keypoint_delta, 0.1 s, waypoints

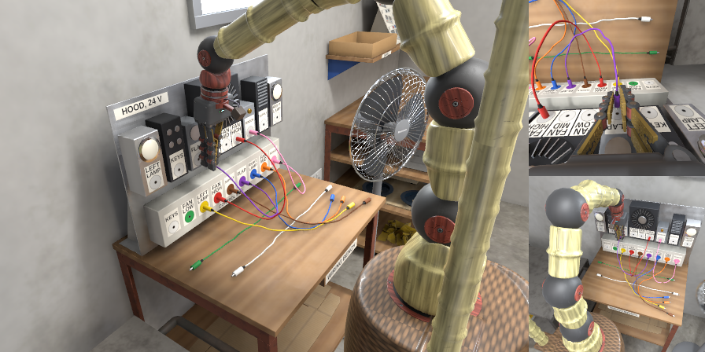R -157 443 942, -15 98 11, -59 0 -81, 11. Camera 679, -2 47 88, 100 4 0

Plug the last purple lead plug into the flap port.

R498500502494501491507501509
